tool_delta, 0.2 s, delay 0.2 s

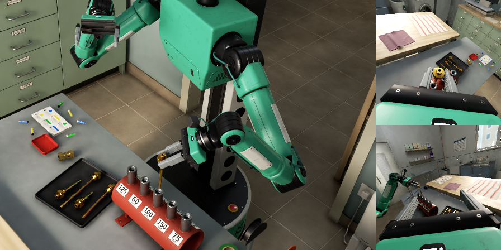R -210 909 1427, 7 7 -100, -100 1 -7, 110. L 23 1016 1025, -82 56 -7, -8 0 100, 30. Camera 1326, 6 65 76, 100 -9 0

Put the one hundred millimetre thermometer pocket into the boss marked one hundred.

R500500500500500500500 L477500517500500500470
